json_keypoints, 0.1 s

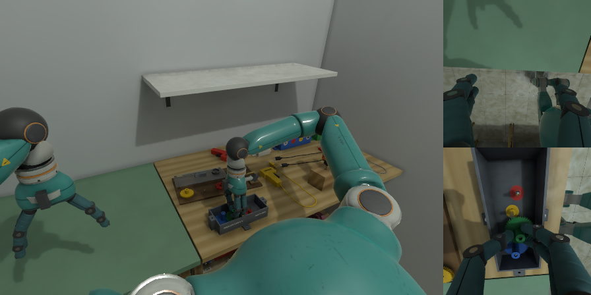R 424 -88 42, -4 3 -100, -100 0 4, 12, tips 0 -14 145, 12 14 147, -12 15 146. L 361 361 221, 0 0 -100, 0 -100 0, 126, tips 0 75 145, 12 -74 147, -12 -74 147. Base. Camera -94 239 617, 78 -41 -48, -46 -89 2
{"right": {"points": [428.5, -91.5, 161.7, 439.9, -87.5, 41.2, 407.9, -87.5, 42.4], "thumb": [0.0, -14.2, 145.0], "index": [11.5, 14.4, 146.6], "middle": [-11.5, 15.3, 146.4]}, "left": {"points": [360.6, 361.5, 340.7, 360.7, 288.4, 220.8, 360.5, 434.5, 220.7], "thumb": [0.0, 75.1, 145.4], "index": [11.5, -74.1, 146.5], "middle": [-11.5, -74.1, 146.5]}, "base": [0.0, 0.0, 0.000]}

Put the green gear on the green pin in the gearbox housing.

{"right": {"points": [428.5, -91.5, 161.8, 440.1, -87.5, 41.3, 407.6, -87.5, 42.5], "thumb": [0.0, -14.0, 144.9], "index": [11.5, 14.8, 146.6], "middle": [-11.5, 15.7, 145.8]}, "left": {"points": [360.9, 361.4, 340.7, 361.0, 288.2, 220.7, 360.8, 434.3, 220.7]}, "base": [-0.1, 0.0, 0.000]}
